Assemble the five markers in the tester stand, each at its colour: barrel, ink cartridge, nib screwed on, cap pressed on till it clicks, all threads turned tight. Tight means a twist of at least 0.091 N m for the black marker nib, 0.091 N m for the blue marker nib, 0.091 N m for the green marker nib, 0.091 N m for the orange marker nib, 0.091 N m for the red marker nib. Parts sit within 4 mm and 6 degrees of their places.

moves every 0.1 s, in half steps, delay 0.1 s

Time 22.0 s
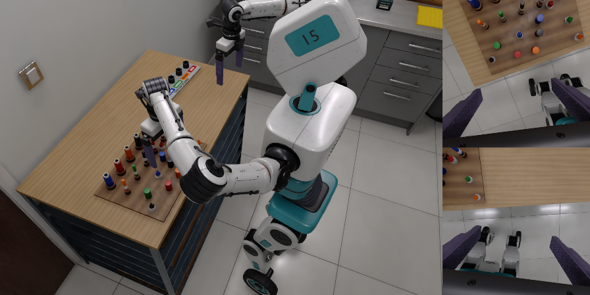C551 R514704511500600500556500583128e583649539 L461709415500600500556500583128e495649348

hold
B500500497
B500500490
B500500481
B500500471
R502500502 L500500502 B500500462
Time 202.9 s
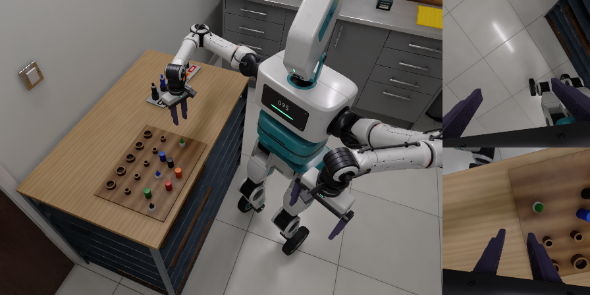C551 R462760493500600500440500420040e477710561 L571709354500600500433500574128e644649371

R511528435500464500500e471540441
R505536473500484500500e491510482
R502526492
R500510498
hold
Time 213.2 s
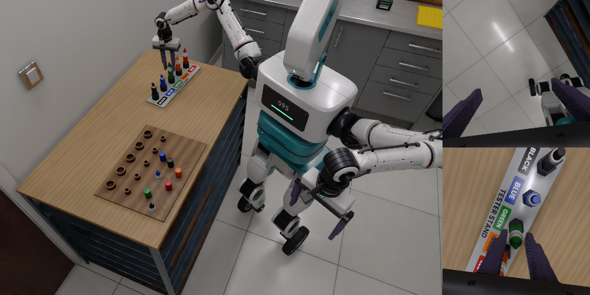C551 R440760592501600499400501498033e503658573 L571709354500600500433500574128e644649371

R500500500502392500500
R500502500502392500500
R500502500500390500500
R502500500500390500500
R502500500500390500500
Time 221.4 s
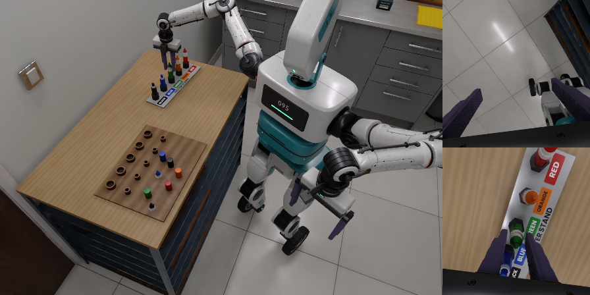C551 R440761592499600500600501490033e513673585 L571709354500600500433500574128e644649371

R502500502500390500500
R500502500500390500500
R498500500502390500500
R498500498500390500500
R500500498500398498486
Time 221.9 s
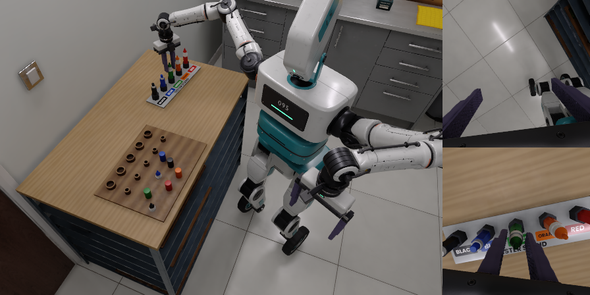C551 R440761593499600499559501581033e514677587 L571709354500600500433500574128e644649371

R500500500500436500500e501514504
R500500500500478500500
hold
hold
hold
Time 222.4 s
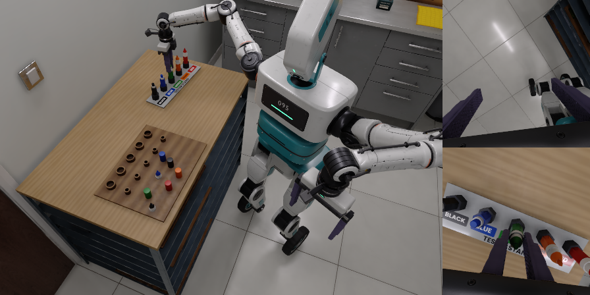C551 R440761592500600499524501597025e514679588 L571709354500600500433500574128e644649371

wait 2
R500500500500546500500
R500500500500592500500
R500500500500608500500
R500500500500610500500
R500500500500610500500e499488496
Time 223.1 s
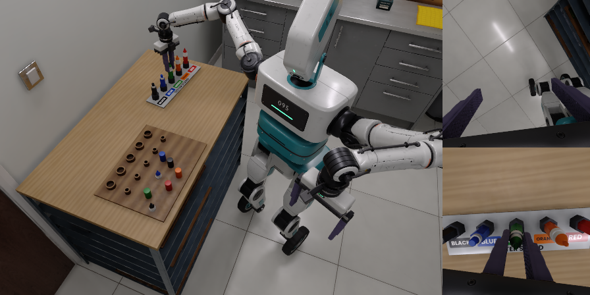C551 R440761593499600499578501563025e513675586 L571709354500600500433500574128e644649371

R500500500500610500500
R500500500500610500500
R500500500500610500500
R500500500500610500500
R500500500500610500500e495488493
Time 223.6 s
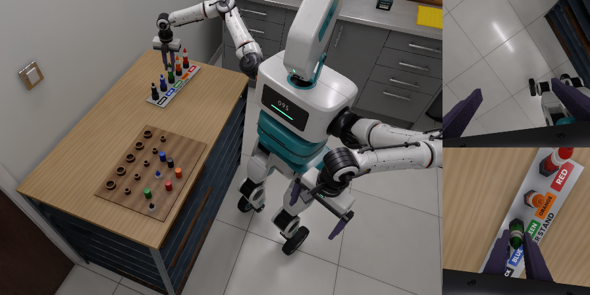C551 R440761593499600501593501464025e512671584 L571709354500600500433500574128e644649371

R500500500500610500500
R500500500500610500500
R500500500500608500500
R500500498500608500500
R500500498500610500500
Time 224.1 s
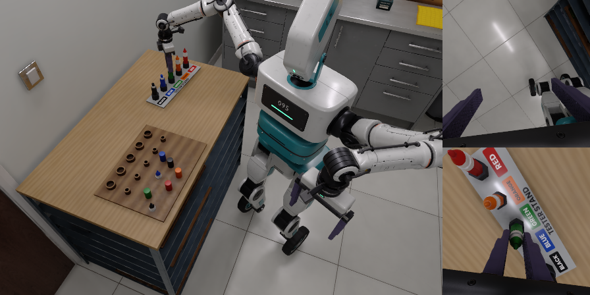C551 R440761593500600501516501401025e509666581 L571709354500600500433500574128e644649371

R500500498500610500500
R500500498500610500500e490486488
R500500500500610502500
R498500500500610502500
R498500500500610500500
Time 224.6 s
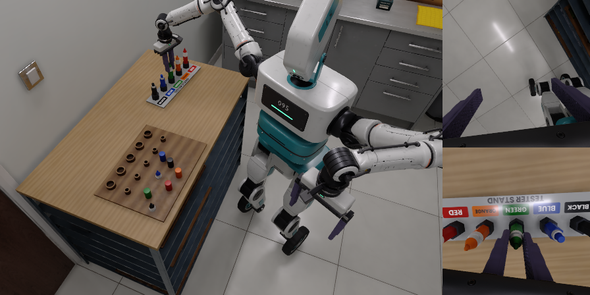C551 R440761593501600500423501437025e506662577 L571709354500600500433500574128e644649371

R498500500500610500500
R498500500500608500500
R498500500500608500500e487486483
R498500500500610500500
R500500500500610500500
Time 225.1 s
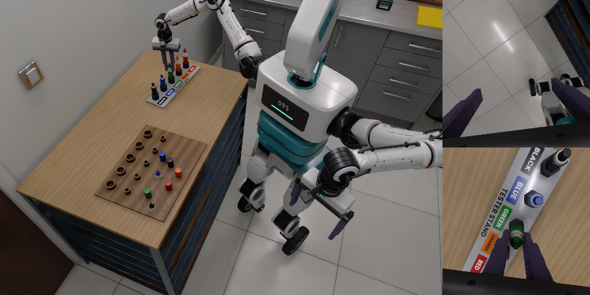C551 R440761592501600499406501535025e501657572 L571709354500600500433500574128e644649371

R500500500502610500500
R500500500502610500500
R500500500500600500510
R500500500500562500508
R500500500500522500500
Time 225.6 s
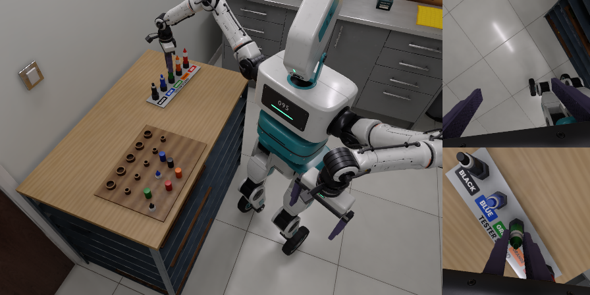C551 R440761593500600499476501597025e496653565 L571709354500600500433500574128e644649371

hold
R500500500
hold
R500500500500492500500
R500500500500452500500
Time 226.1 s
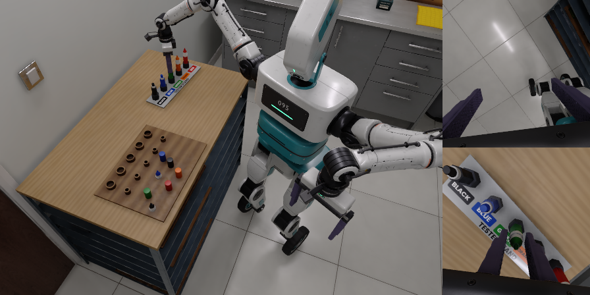C551 R440761593500600499480501598033e496653565 L571709354500600500433500574128e644649371

R500500500500408500500e521514529
R500500500500390500500
R500500500500386500500
R500500500500386500500
R500500500500386500500
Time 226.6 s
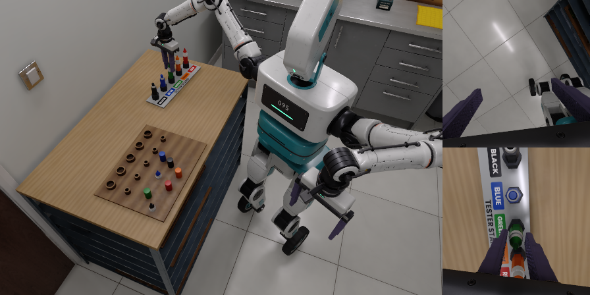C551 R440761592501600499411501545033e502658572 L571709354500600500433500574128e644649371

R502500500500386500500
R502500500500388500500
R500500500500388500500e518522522
R500502500500394500487
R500502500500434500500
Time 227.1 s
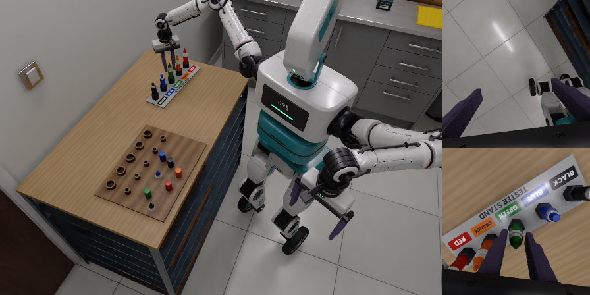C551 R440761592501600500418501443033e506663578 L571709354500600500433500574128e644649371

R500500500500478500500
hold
hold
hold
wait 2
R500500500500542500500
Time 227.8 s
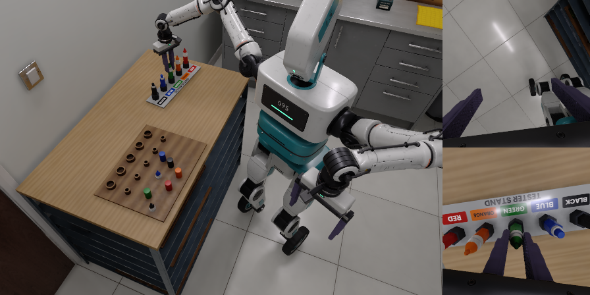C551 R440762592501600500430501428025e507663578 L571709354500600500433500574128e644649371

R500500500500584500500
R500500500500598500500
R500500500500598500500
R500500498500598500500e487486485
R500500498500598498500
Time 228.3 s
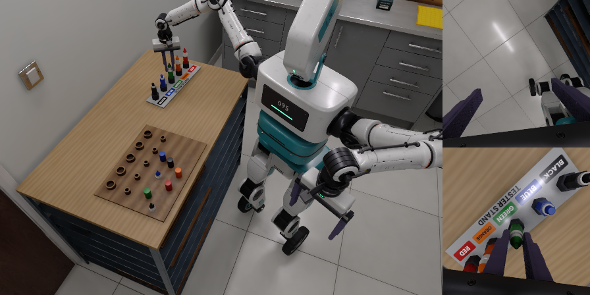C551 R440762593500600500400500498025e503659574 L571709354500600500433500574128e644649371

R500500498500598500500
R500500500500600500500
R500500500498600500500
R498500500498596500500
R500500500500580498500
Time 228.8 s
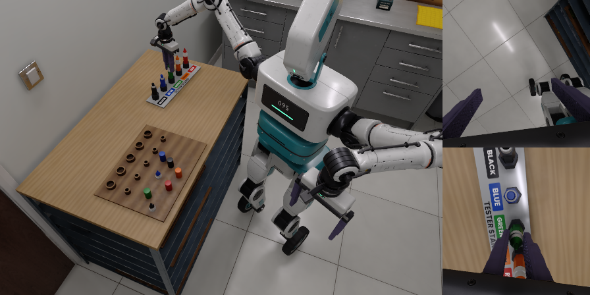C551 R440762592500600499439501579024e499655568 L571709354500600500433500574128e644649371

R500500500500562498500
R500500500500536500500e499498496
hold
hold
hold
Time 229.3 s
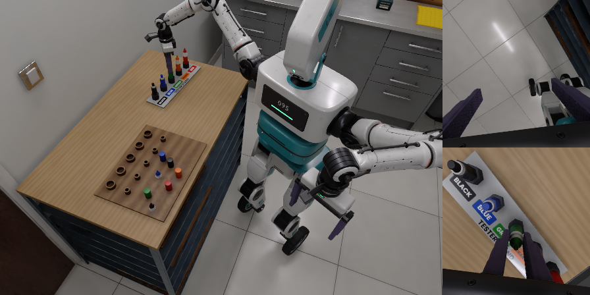C551 R440762593500600499473501596025e497654566 L571709354500600500433500574128e644649371

R502500500500492500500
R502500500500484500513
hold
hold
hold
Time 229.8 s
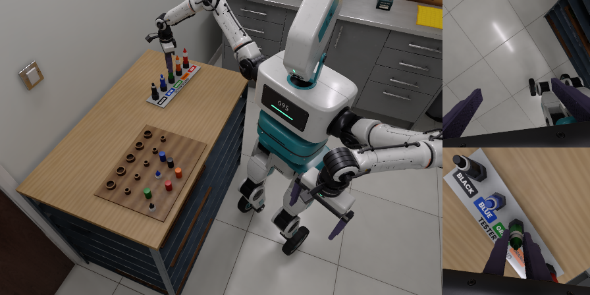C551 R440762593500600499466501594030e498654567 L571709354500600500433500574128e644649371

hold
R500500500500498500500
R498496500
R500474500
R500448500500500500503
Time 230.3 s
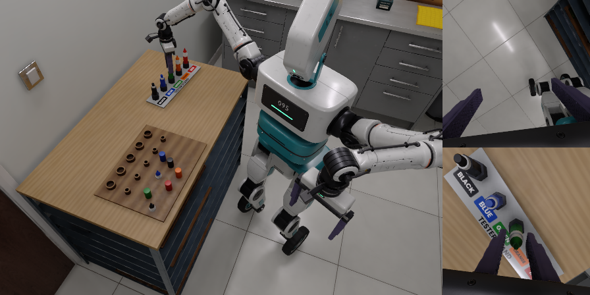C551 R440761593500600499465501594038e498653566 L571709354500600500433500574128e644649371

R501422494500498500500
R499412485500490500500
R502446451500460498500
R503490415500430498500
R502512398500416500500
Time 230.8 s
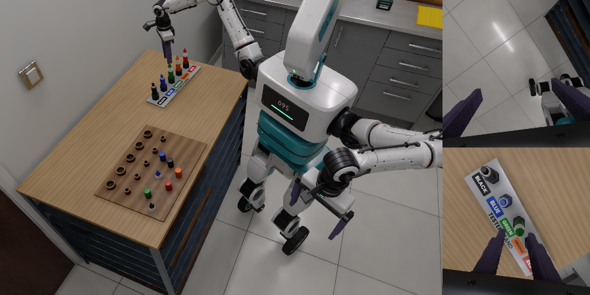C551 R440744585500600500446501584041e504644562 L571709354500600500433500574128e644649371

R502516396498414500500e512494502
R502516396498414500500e505502505
R500516396500414500500e497504504
R501516394500414500500e490506500
R503518394498414500500
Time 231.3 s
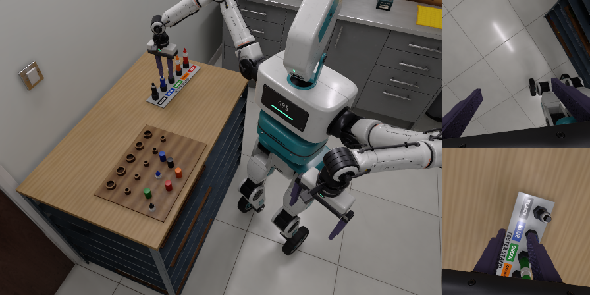C551 R440748556500600501401500517041e504644561 L571709354500600500433500574128e644649371

R502518396498416500500
R502516396498416500500
R502516396498414500500
R502516396498414500500
R500516396498416500500
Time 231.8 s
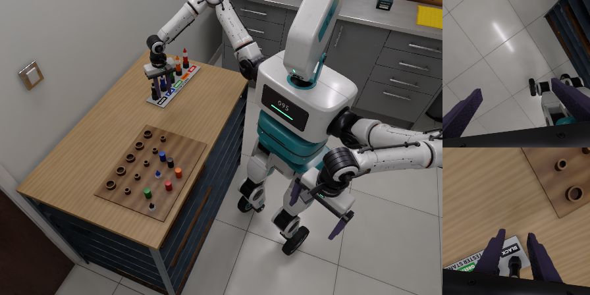C551 R440753527501600501421501439041e495649559 L571709354500600500433500574128e644649371

R502518396498416500500
R500516396498416502500
R500516396498414502500
R500516396498414500500
R501516394498416500500
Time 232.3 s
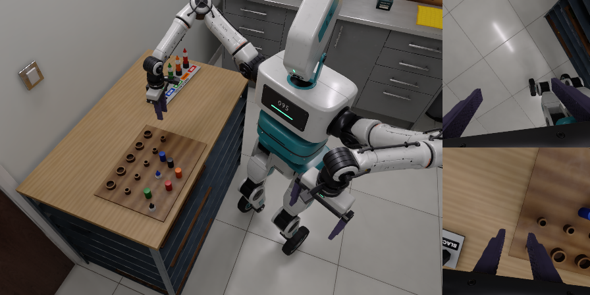C551 R441758499500600501491501400041e481657549 L571709354500600500433500574128e644649371

R501514394498416500500
R503514394498414500500
R501516394498414500500
R501516394496414499500
R501516394496414499500
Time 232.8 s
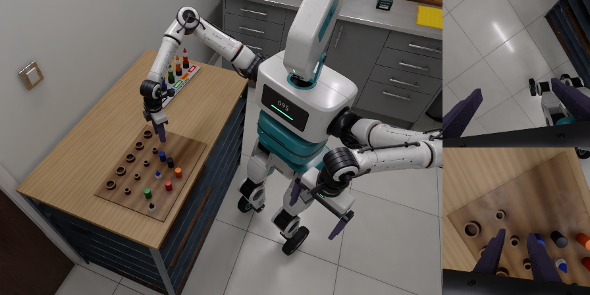C551 R441762470500600502567501425041e471661526 L571709354500600500433500574128e644649371

R501516394498414502500
R501516394498416502500
R502514398498420500500
R502512421498434500500e489544445
R501508445498454500500e485550473
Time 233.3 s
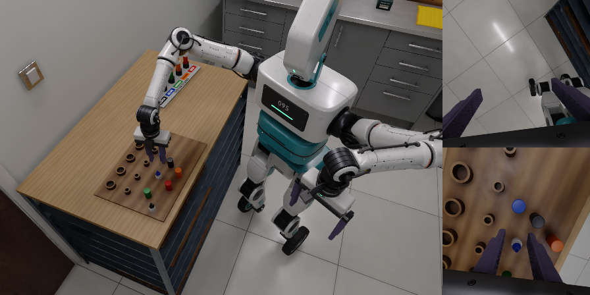C551 R442766442500600501600500495041e467670505 L571709354500600500433500574128e644649371

R497504473498476502500e489532492
Re498506502
hold
hold
hold
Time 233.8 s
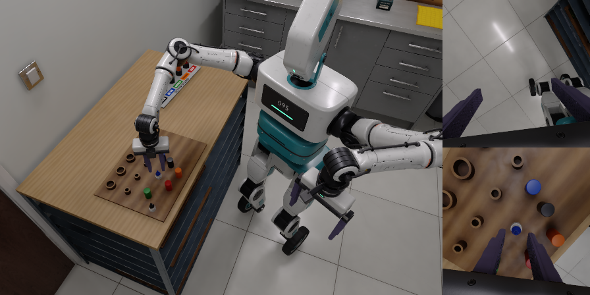C551 R441767437499600500599501510041e466673504 L571709354500600500433500574128e644649371

R500510500e500512500 L500510500e500510500
R500526500e500528500 L500526500e500526500
R500542500e500540498 L500542500e500540500
R500548500e500544498 L500548500e500544498
R500546500e500544498 L500546500e500542498
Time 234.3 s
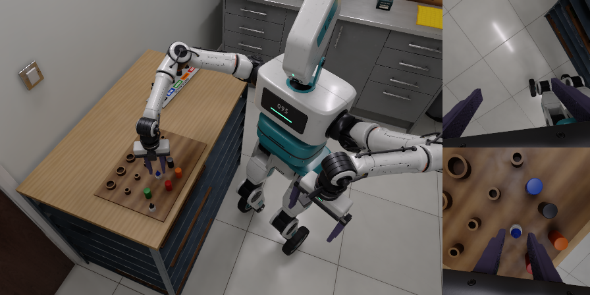C551 R441774437500600500599500510041e465681503 L571716354500600500433500574128e644656371

R500538500e500540500 L500538500e500540500
R500524500e502530502 L500524500e500530502
hold
hold
hold
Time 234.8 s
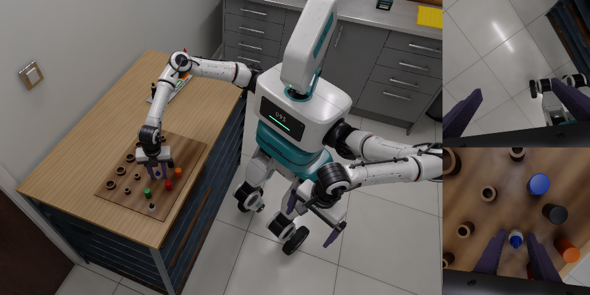C551 R441781437499600500599501510041e465687504 L571723354500600500433500574128e644662371

R500502500
hold
hold
R500500502500500498500 L500500500
R498500502500500498479
hold
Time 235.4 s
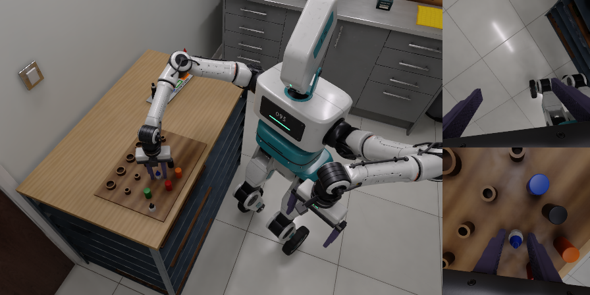C551 R441781437500600500599500510041e465687504 L571723354500600500433500574128e644662371

hold
hold
hold
hold
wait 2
R500498500 L500496500
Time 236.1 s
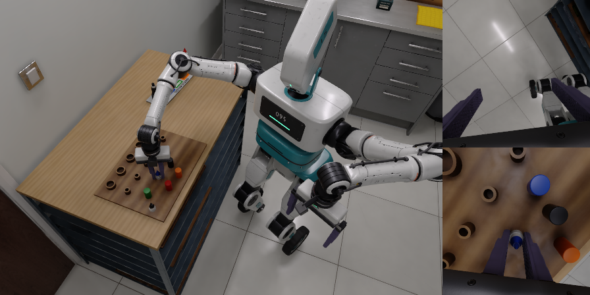C551 R441781437500600500599500510024e465687504 L571723354500600500433500574128e644662371

R500484500e500482500 L500484500e500484500
R500466500e500464500 L500468500e500466500
R500456500e500454500 L500456500e500456500
R500454500e500454500 L500452500e500456500
R500456500e500456500 L500456500e500458500
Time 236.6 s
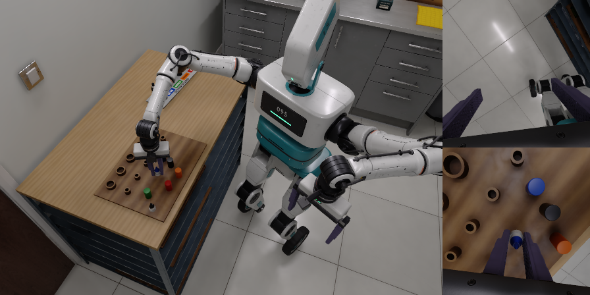C551 R441771437500600500599500510024e466678504 L571714354500600500433500574128e644654371

R500466500e500464500 L500468500e500462498
R500484500e498482498 L500484500
R500498500
hold
hold
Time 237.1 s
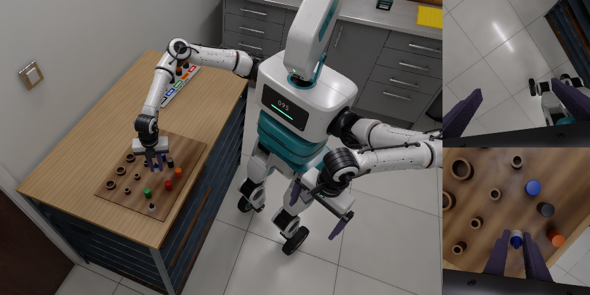C551 R441767437500600500599500510024e465674503 L571710354500600500433500574128e644649371

hold
R499496526500492500500
R495494554500484500500
R492490580500478500500
R491490596500474500500
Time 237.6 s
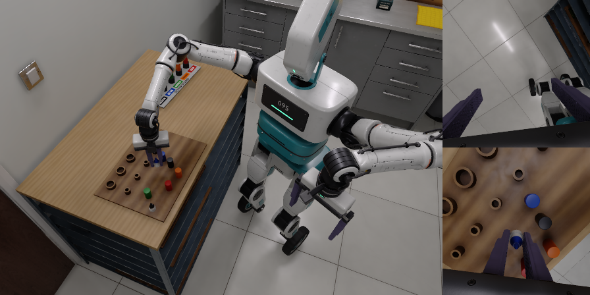C551 R440766448500600500598500521024e465672514 L571709354500600500433500574128e644649371

R492488602500470498500
R493488605502470498500e514492593
R493488607502470498500
R491488606502470500500
R491490606502470500500
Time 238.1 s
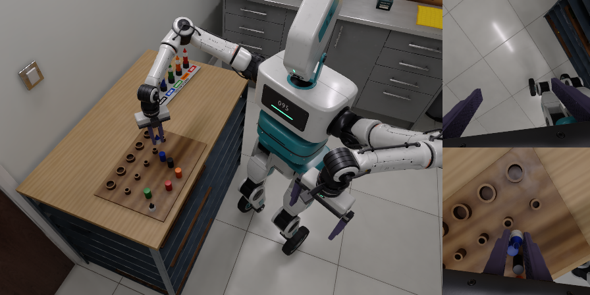C551 R438763477500600499588500548024e469673542 L571709354500600500433500574128e644649371

R491488604502470500500
R491488604502470498500
R491488606502470498500
R489488606504470501500
R491490606504470501500
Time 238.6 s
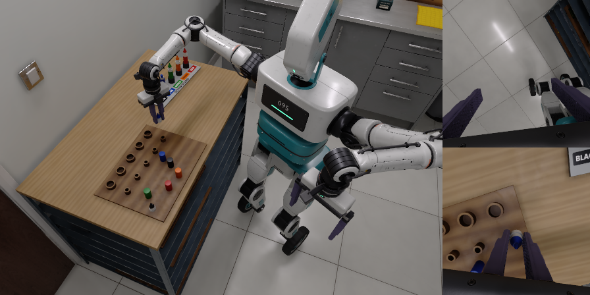C551 R436759505500600499570501571024e480690567 L571709354500600500433500574128e644649371

R491488606504470501500e544606547
R491488606504472499500e542590533
R490488610504472499500e538570522
R491488608504470499500e537548520
R493488609504470499500e535522521
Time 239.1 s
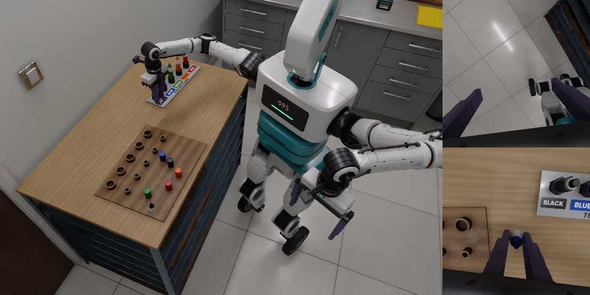C551 R434757534500600499547501588024e492714576 L571709354500600500433500574128e644649371

R490488610504472501500e534502525
R490488610502472500500e532492525
R491486608502470500500e527492520
R489486606502470500500
R490486600504472501500
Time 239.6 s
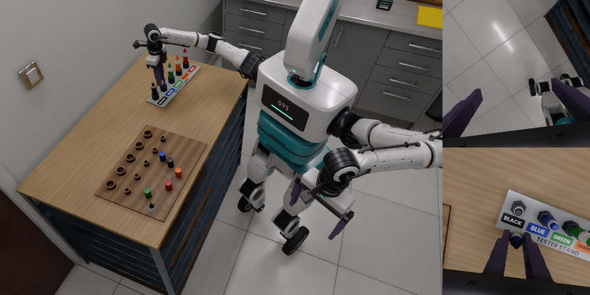C551 R433754563500600499520501598024e500714581 L571709354500600500433500574128e644649371

R492488582504478501500
R493492558502484500500
R496498530502492500500
R498504510
hold
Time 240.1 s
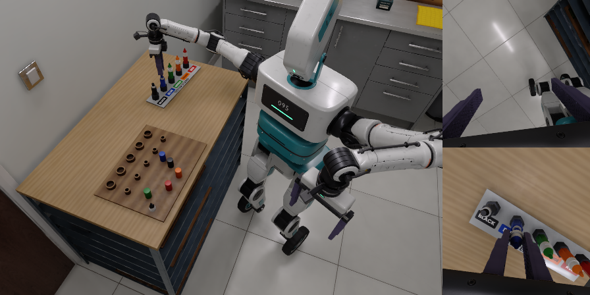C551 R432753576500600500507500600024e501714582 L571709354500600500433500574128e644649371

R498504500
hold
R500500500
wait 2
R500506500
R500512500
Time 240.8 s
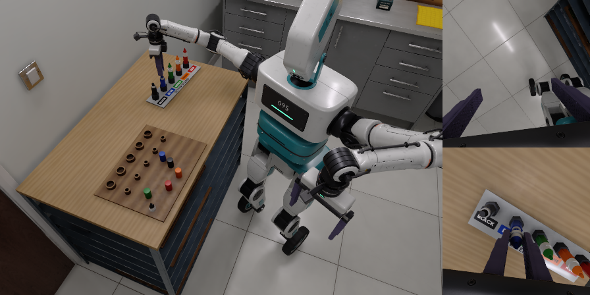C551 R431753576500600500508500600024e501714582 L571709354500600500433500574128e644649371

R500516500
R500518500
R500518500
R500516500
R500514500
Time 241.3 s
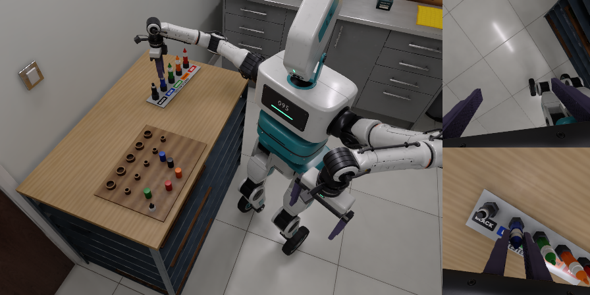C551 R431758576500600500508500600024e502715582 L571709354500600500433500574128e644649371

R500512500
R500508500
R500504500
hold
hold
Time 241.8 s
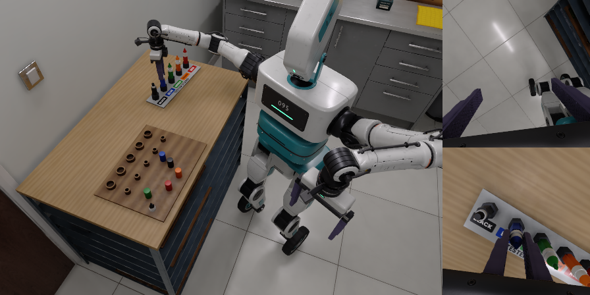C551 R431760576500600500508500600024e503716582 L571709354500600500433500574128e644649371

R500502500500546500500
R500500500500592500500
R500500500500608500500
R500500500500610500500
R500500500500610500500e500498500
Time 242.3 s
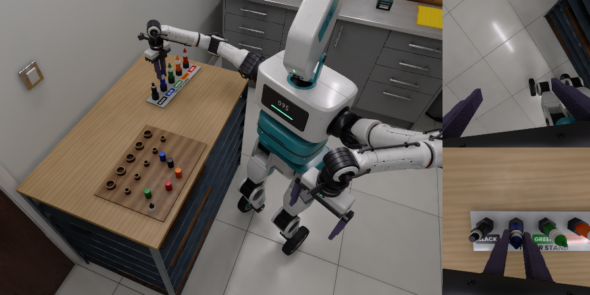C551 R431760576500600501574499567024e502718582 L571709354500600500433500574128e644649371

R500500500500608500500
R500500500500608500500e500498500
R500500500500610500500
R500500500500610500500e502496502
R500500500500610500500
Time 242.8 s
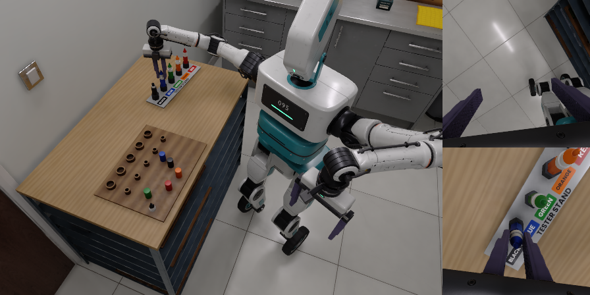C551 R431760576501600500596499470024e502717582 L571709354500600500433500574128e644649371

R500500500500610500500
R500500500500610500500
R500500500500610500500e504496503
R500500500500610500500
R500500500500608500500
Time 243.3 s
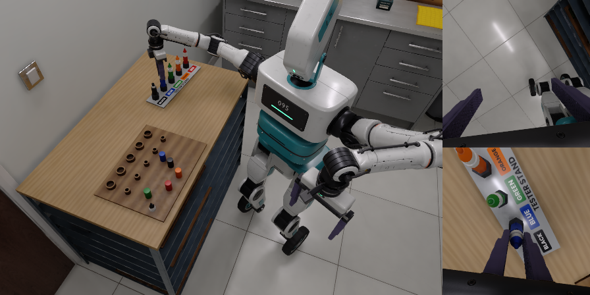C551 R431760576500600499522499403024e502717582 L571709354500600500433500574128e644649371

R500500500500608500500e500500500
R500500500500610500500e503492505
R500500500500610500500
R500500500500610500500
R500500500500610500500e502496502
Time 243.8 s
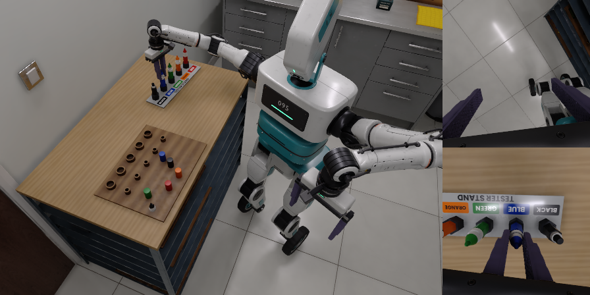C551 R431760576500600499427499431024e502718581 L571709354500600500433500574128e644649371

R500500500500610500500
R500500500500610500500e500500500
R500500498500610500500
R500500498500610500500e502496502
R500500500500608500500
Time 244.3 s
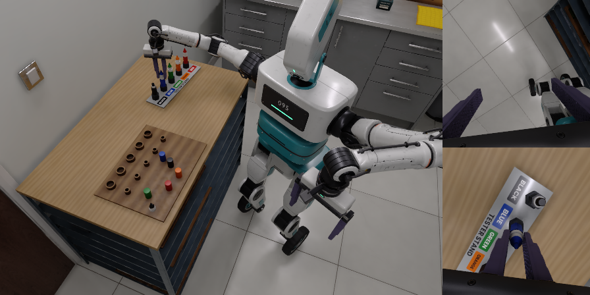C551 R431760576499600500404499528024e503718582 L571709354500600500433500574128e644649371

R500500500500608500500
R500500500500610500500e497508495
R500500500500604500510
R500500500500564500509
R500500500500522500500
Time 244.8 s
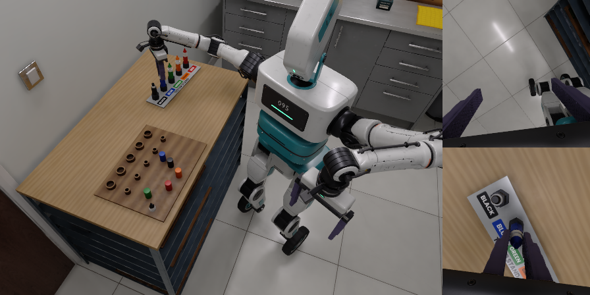C551 R431760576500600501462499592024e502719581 L571709354500600500433500574128e644649371

hold
hold
hold
R500500500500492500500
R500500500500454500500
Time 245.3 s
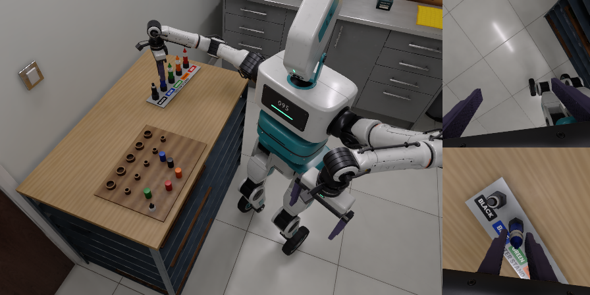C551 R431761576500600501461499592033e502719581 L571709354500600500433500574128e644649371

R500500500500412500500
R500500500500394500500
R500500500500390500500
R500500500500390500500e505486507
R500500500500390500500
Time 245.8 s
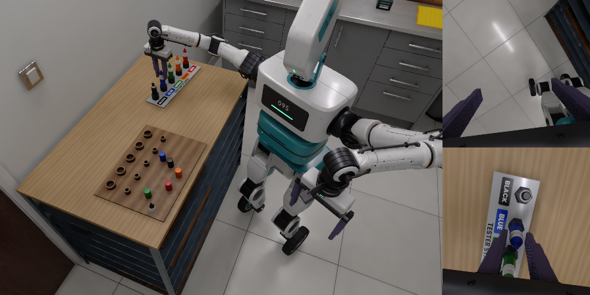C551 R431760576499600500403499522033e503717582 L571709354500600500433500574128e644649371

R500500500500390500500
R500500500500390500500
R498500500500390500500
R498500500500390500500
R500500500500390500500
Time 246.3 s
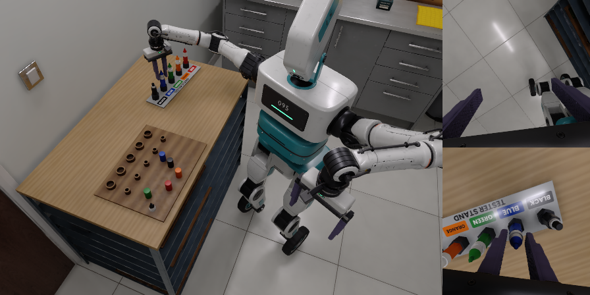C551 R431760576500600500432499427033e503714583 L571709354500600500433500574128e644649371

R502500500500392500500
R500500500500392500500
R498500498500390500500
R500500500500390498500
R500500500500390500500
